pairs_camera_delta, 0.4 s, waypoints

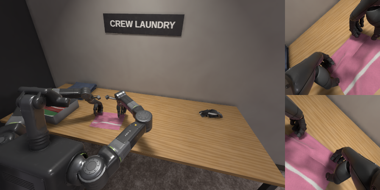R -193 163 1086, -11 96 27, 1 -27 96, 45, tips 15 17 124, 21 77 125, 4 77 126, -13 77 122, -27 79 109. L -372 152 1094, -2 97 26, -34 24 -91, 47, tips 15 -16 124, 21 -78 125, 4 -78 125, -13 -78 122, -28 -80 109. Base. Camera 733, 2 -87 -50

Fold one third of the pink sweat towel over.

R: position x=+4 y=-15 z=+27 rotation rx=+7.9 ry=-0.9 rz=-3.6 grip=-17 thumb thumb_x=+1 thumb_y=+9 thumb_z=-1 index index_x=+0 index_y=-7 index_z=+0 middle middle_x=+0 middle_y=-5 middle_z=-1 ring ring_x=+0 ring_y=-6 ring_z=+0 little little_x=+0 little_y=-5 little_z=+0 | L: position x=+6 y=-15 z=+31 rotation rx=+8.3 ry=-2.0 rz=-0.8 grip=-15 thumb thumb_x=+1 thumb_y=-8 thumb_z=-1 index index_x=+0 index_y=+7 index_z=+0 middle middle_x=+0 middle_y=+5 middle_z=-1 ring ring_x=+0 ring_y=+5 ring_z=+0 little little_x=+0 little_y=+5 little_z=+0 | base forward=+0 left=+0 turn_left=+0.0
